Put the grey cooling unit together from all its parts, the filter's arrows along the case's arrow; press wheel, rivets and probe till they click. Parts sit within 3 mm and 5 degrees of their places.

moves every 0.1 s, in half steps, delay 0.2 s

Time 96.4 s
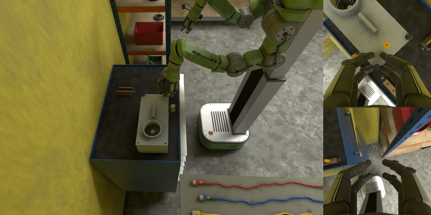C557 R537688528461591510523499597024t518480647i518520647m482520646r482480647e627672527 L502698404470590469431502572011t518513647i518486647m482486646r482514647e591673426

hold
hold
Lm500504499
Lr500495498
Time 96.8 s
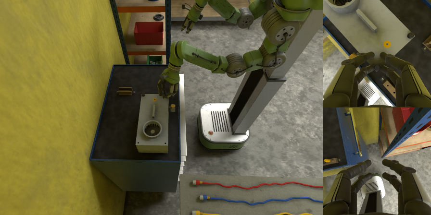C557 R537688528461591510523499597024t518480647i518520647m482520646r482480647e627672527 L502701404470590469431502572011t518513647i518486647m482486646r482514647e591674427

Lt500506500i500495500m500498499r500501498
Lt500507500i500493500m500495499r500504498
Li500494500m500495500r500505499
Lm500495500r500505500
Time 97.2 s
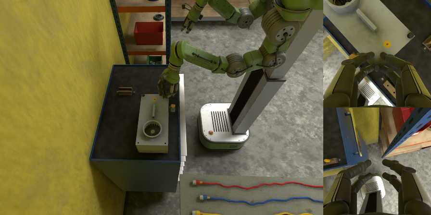C557 R537688528461591510523499597024t518480647i518520647m482520646r482480647e627672527 L502701404470590469431502572013t518515647i518485647m482485646r482514646e591674427

Lm500497501r500503501
Lr500502501
hold
L502496499
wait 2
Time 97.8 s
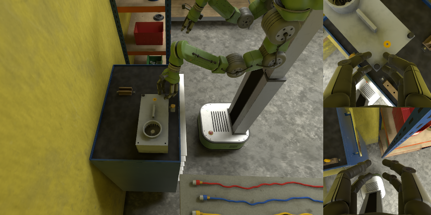C557 R537688528461591510523499597024t518480647i518520647m482520646r482480647e627672527 L502701404470590469431502572025t518520647i518479647m482479647r482520646e591674427

hold
L501488502t500495500i500505500m500505500r500496500
L500478500
L500478500t500495500i500505500m500505500r500496500
L502486499t500495500i500505500m500505500r500496500
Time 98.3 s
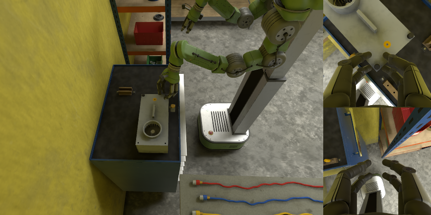C557 R537688528461591510523499597024t518480647i518520647m482520646r482480647e627672527 L502700403470590469431502572023t518519647i518480647m482480647r482520646e591674426

L503494501t500495500i500505500m500505500r500496500
Lt500495500i500505500m500505500r500496500
L503504501t500495500i500505500m500506500r500496500
L503506501t500495500i500505500m500506500r500496500
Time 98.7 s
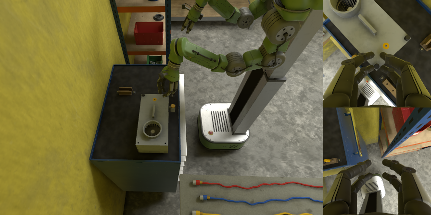C557 R537688528461591510523499597024t518480647i518520647m482520646r482480647e627672527 L501697403470590469431502572010t518512647i518487647m482486647r482515646e590672426

L503508501t500495500i500505500m500506500r500496500
L502510499i500505500m500505500r500496500
L502520499r500496501
L503530501r500495500
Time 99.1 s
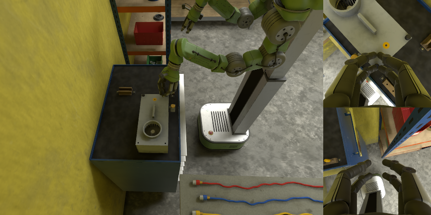C557 R537688528461591510523499597024t518480647i518520647m482520646r482480647e627672527 L501698404470590469431502572000t518506647i518492647m482493647r482510646e591673426

L503548501t500497499i500504498m500502499r500498499
L501560502t500495498i500508497m500505499r500494497
L501562502m500505499
Lt500495498
